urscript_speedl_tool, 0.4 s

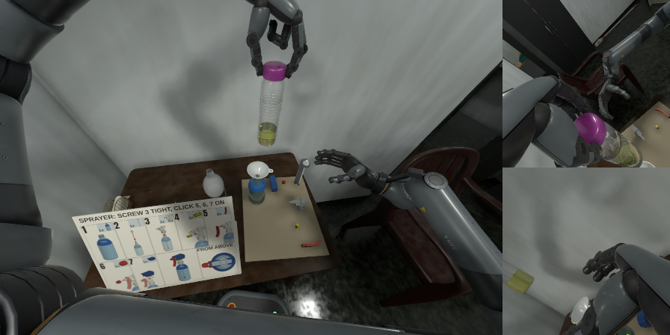R 230 381 339, -100 1 -8, -8 3 100, 85, tips 17 -4 123, 28 97 125, 6 97 124, -17 97 121. L 45 119 369, 1 100 2, -100 1 4, 38, tips 17 -21 123, 26 -75 124, 6 -75 125, -14 -42 56. Base. Head 6 49. Camera 681, 0 75 66, 100 0 0

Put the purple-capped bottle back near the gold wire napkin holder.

speedl(in_tool([0.000, 0.000, 0.000, 0.00, 0.00, 0.00]), a=5) # right
rq_move(29) # right
set_thumb([0.000, 0.000, 0.000]) # right
set_index([0.000, 0.000, 0.000]) # right
set_middle([0.000, 0.000, 0.000]) # right
set_ring([0.000, 0.000, 0.000]) # right
speedl(in_tool([-0.049, 0.091, -0.080, -0.01, -0.02, -0.73]), a=5) # left
rq_move(194) # left
set_thumb([0.000, 0.000, 0.000]) # left
set_index([0.000, 0.000, 0.000]) # left
set_middle([0.000, 0.000, 0.000]) # left
set_ring([0.000, 0.000, 0.000]) # left
set_base([0.000, 0.000, 0.000])
set_head([0.00, 0.00])
